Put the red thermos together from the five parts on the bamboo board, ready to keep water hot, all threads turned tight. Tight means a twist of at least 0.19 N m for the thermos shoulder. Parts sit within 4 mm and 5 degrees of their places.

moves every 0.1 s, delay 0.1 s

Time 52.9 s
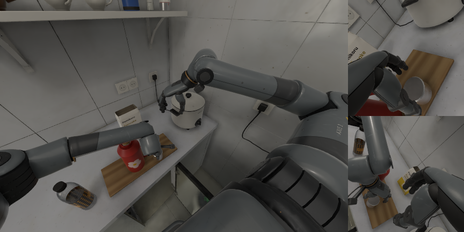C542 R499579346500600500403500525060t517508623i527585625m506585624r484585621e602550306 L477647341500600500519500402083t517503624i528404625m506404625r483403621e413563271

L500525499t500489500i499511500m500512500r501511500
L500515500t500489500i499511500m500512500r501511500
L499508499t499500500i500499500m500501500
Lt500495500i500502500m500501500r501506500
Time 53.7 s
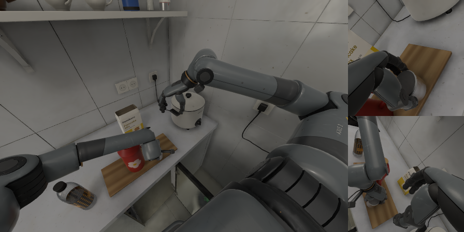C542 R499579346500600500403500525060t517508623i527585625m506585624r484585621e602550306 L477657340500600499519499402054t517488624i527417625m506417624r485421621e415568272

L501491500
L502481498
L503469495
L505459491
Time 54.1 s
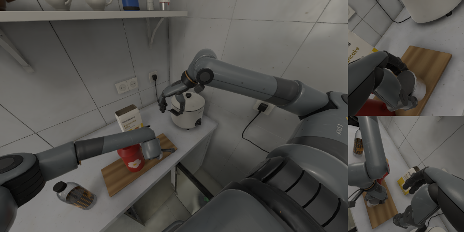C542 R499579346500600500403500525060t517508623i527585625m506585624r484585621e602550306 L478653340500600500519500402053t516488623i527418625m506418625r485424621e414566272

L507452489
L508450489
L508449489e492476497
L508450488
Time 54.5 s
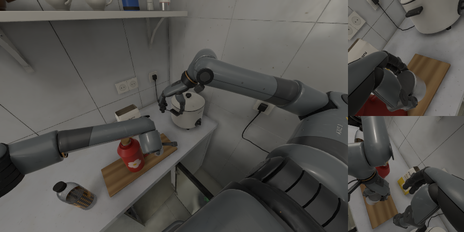C542 R499579346500600500403500525060t517508623i527585625m506585624r484585621e602550306 L480634336500600500519500402053t516488623i527418625m506418625r485424621e410554271

L508450488
L507450489
L503450489
L497451489
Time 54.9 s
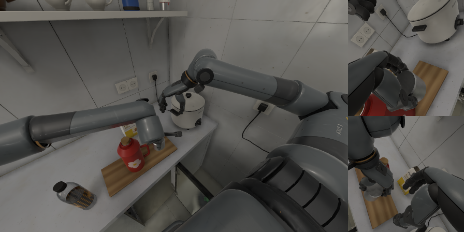C542 R499579346500600500403500525060t517508623i527585625m506585624r484585621e602550306 L483612331500600500519500402053t516488623i527418625m506418625r485424621e408544269

L483458491
L469466493t503480498
L456482497
L450496500
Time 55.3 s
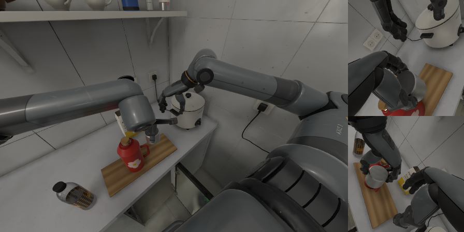C542 R499579346500600500403500525060t517508623i527585625m506585624r484585621e602550306 L476594327499600500519500402053t516488623i527418625m506418625r485424621e401535262

L448505502
L450507503
L458507503
L468505502
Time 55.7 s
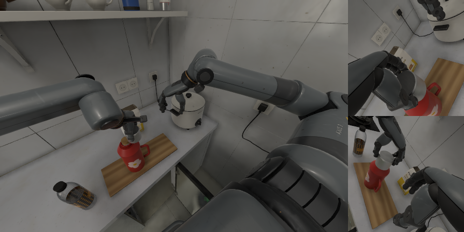C542 R499579346500600500403500525060t517508623i527585625m506585624r484585621e602550306 L455595328500600500518500402053t517488624i527418625m506418625r485424621e389536249

L483502501
L494501500
hold
hold
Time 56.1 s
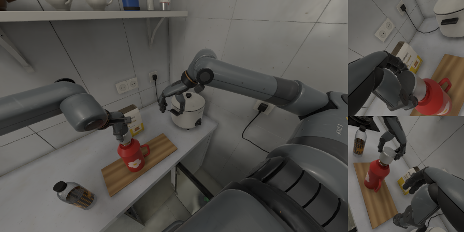C542 R499579346500600500403500525060t517508623i527585625m506585624r484585621e602550306 L447596329500600499518500402053t517488624i527418625m506418625r485424621e386538244

hold
hold
L498505500
L497511500
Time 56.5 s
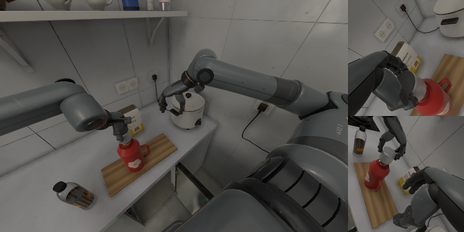C542 R499579346500600500403500525060t517508623i527585625m506585624r484585621e602550306 L446596329499600500519500402053t517488624i527418625m506418625r485424621e386538243

L498515500
L499515500
L499514500
L500512500
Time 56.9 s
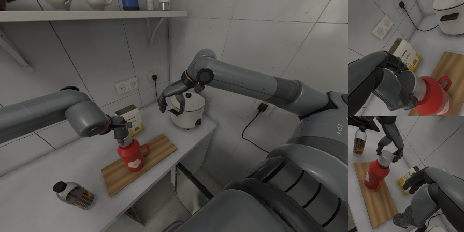C542 R499579346500600500403500525060t517508623i527585625m506585624r484585621e602550306 L446602329499600499519499402053t517488624i527418625m506418625r485424621e385540244

L500509500
L500507500
L500504500
hold
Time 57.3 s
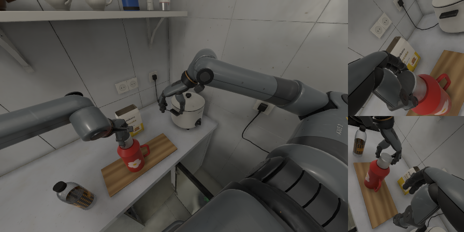C542 R499579346500600500403500525060t517508623i527585625m506585624r484585621e602550306 L446606329500600499518500402053t517488624i527418625m506418625r485424621e385542244

hold
Lt501490499i500506499m500504499
L499500500t500501500i500501500m500501500
L499499500500501500500i500499500m500499500r500499500
L499497499t500501500i500498500m500498500r500498500
L499487498t500501500i500498500m500497500r500497500
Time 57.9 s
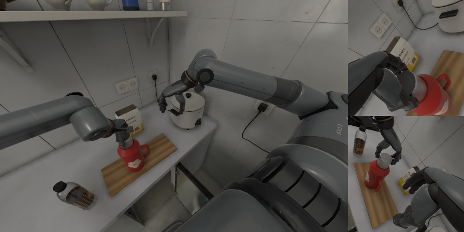C542 R499579346500600500403500525060t517508623i527585625m506585624r484585621e602550306 L446606329499600499518500402057t517490624i527417625m506418625r485424621e385542244

L498475496t500502500i500497500m500497500r500496500
L492466488t500508500i501492500m500492500r499488500
L485461480t500511500i501489500m500490500r498483500
L481460474i501493500
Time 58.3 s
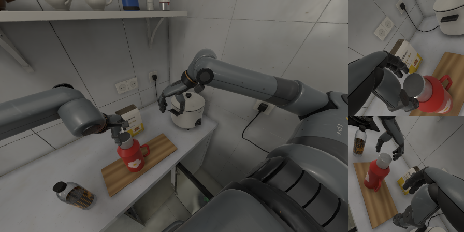C542 R499579346500600500403500525060t517508623i527585625m506585624r484585621e602550306 L444597326499600500518500402064t517493624i527413625m506413625r484418622e384538240

L479461472500499499500
L479461472
L479462473
L480462473
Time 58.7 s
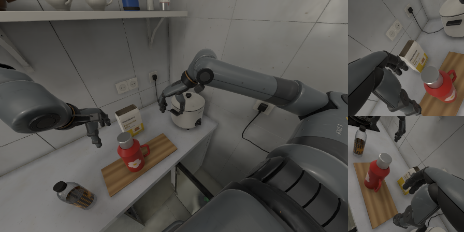C542 R499579346500600500403500524060t517508623i527585625m506585624r484585621e602550307 L435580316500600500519500402080t517502624i528406625m506405625r483405621e380531224

L480463474
L483468477
L487475482
L493487491
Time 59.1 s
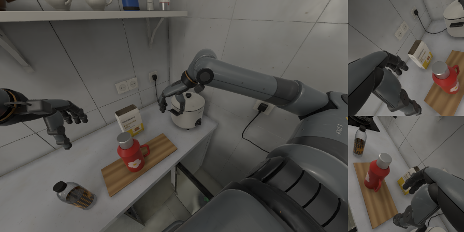C542 R499579346500600500403500525060t517508623i527585625m506585624r484585621e602550306 L427565305500600500519500402080t517502624i528406625m506405625r483405621e379527208

L497496498
hold
hold
hold
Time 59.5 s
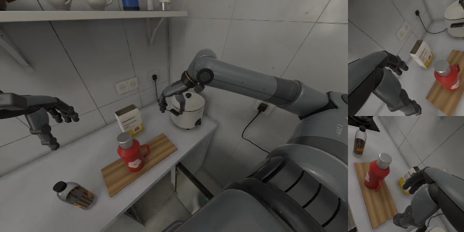C542 R499579346500600500403500525060t517508623i527585625m506585624r484585621e602550306 L425562302500600500519500402080t517502624i528406625m506405625r483405621e380527204

hold
hold
hold
hold
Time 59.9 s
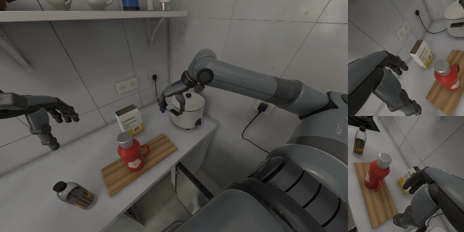C542 R499579346500600500403500525060t517508623i527585625m506585624r484585621e602550307 L425562302500600500519500402080t517502624i528406625m506405625r483405621e380527205

hold
hold
hold
hold
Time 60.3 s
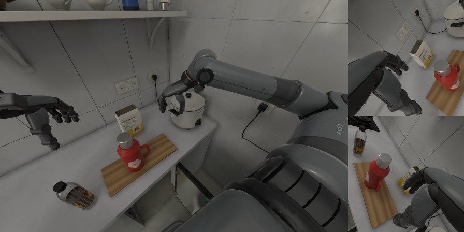C542 R499579346500600500403500525060t517508623i527585625m506585624r484585621e602550306 L425562302500600500519500402080t517502624i528406625m506405625r483405621e380527205

hold
hold
hold
hold
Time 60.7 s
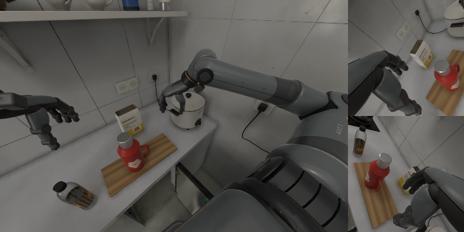C542 R499579346500600500403500525060t517508623i527585625m506585624r484585621e602550306 L425562302500600500519500402080t517502624i528406625m506405625r483405621e380527205

done
